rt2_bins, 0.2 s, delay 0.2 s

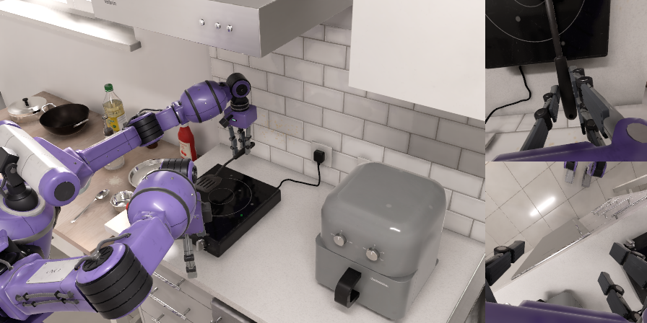R 450 -55 249, 0 0 -100, 0 100 0, 128. L 641 565 143, 0 0 -100, -78 62 0, 23. Camera 533 -961 1133, 5 82 -57, 99 -11 -7

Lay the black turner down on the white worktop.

0 128 128 128 128 128 128 0 145 94 125 125 130 126 255
